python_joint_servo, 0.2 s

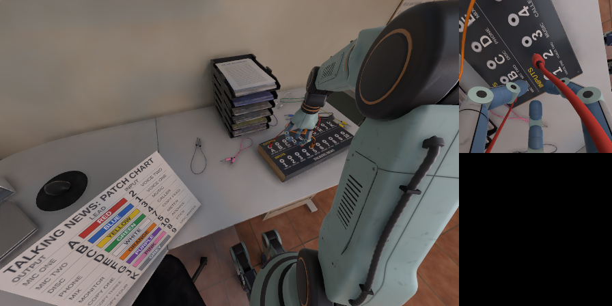R joints 32 13 102 6 57 -160, 385 -237 913, -2 -1 -100, -58 81 0, 24, tips 0 -20 146, 18 10 146, -17 10 146. Torso joints 150. Base. Camera 55 184 1393, 58 -21 -79, -34 -94 0
arm.servo_j([0.551, 0.219, 1.775, 0.110, 0.989, -2.794])
arm.gripper.move(0.024)
arm.move_thumb(0.000, -0.020, 0.146)
arm.move_index(0.018, 0.010, 0.146)
arm.move_middle(-0.017, 0.010, 0.146)
torso.move(0.150)
base.move(0.000, 0.000, 0.000)

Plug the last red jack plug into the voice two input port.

arm.servo_j([0.485, 0.177, 1.709, 0.120, 1.117, -2.780])
arm.gripper.move(0.023)
arm.move_thumb(0.000, -0.019, 0.146)
